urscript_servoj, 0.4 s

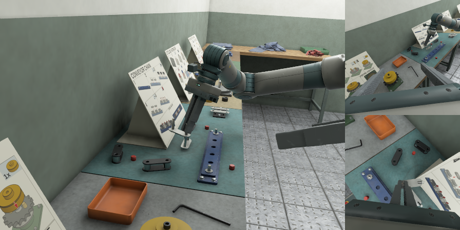R joints 67 25 -56 108 -115 99 26, 637 -52 99, 27 25 -93, 68 -73 0, 9. L joints 75 127 -65 138 135 -32 139, 384 433 305, 77 -46 -44, -56 -82 -12, 128. Torso joints 663. Base. Camera 512 939 488, 17 -93 -32, -98 -19 6
servoj([1.1703, 0.4333, -0.9727, 1.8802, -2.0150, 1.7332, 0.4600]) # right
rq_move(237) # right
servoj([1.3085, 2.2151, -1.1368, 2.4172, 2.3553, -0.5629, 2.4205]) # left
rq_move(0) # left
set_torso([0.663])
set_base([0.000, 0.000, 0.0000])

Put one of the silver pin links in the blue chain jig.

servoj([1.2316, 0.5052, -1.0898, 2.0484, -2.0273, 1.7653, 0.9398]) # right
rq_move(255) # right
servoj([1.3080, 2.2150, -1.1352, 2.4166, 2.3552, -0.5633, 2.4216]) # left
set_base([0.000, 0.000, 0.0004])
